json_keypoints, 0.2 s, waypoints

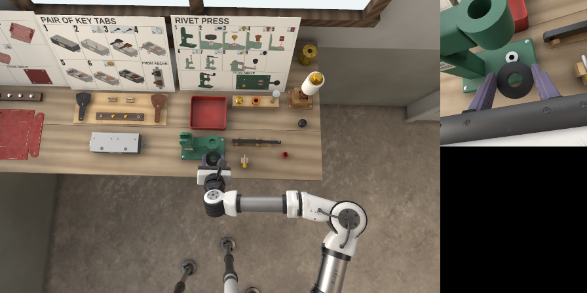R 266 588 63, 28 65 -71, 88 -47 -8, 56. Camera 230 450 1066, 8 16 -98, 89 -45 -1
{"arm": {"points": [232.0, 510.7, 148.1, 232.2, 606.1, 66.1, 298.8, 570.8, 60.0]}}

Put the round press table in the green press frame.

{"arm": {"points": [239.3, 523.7, 148.0, 243.2, 616.9, 65.6, 301.3, 586.8, 60.5]}}
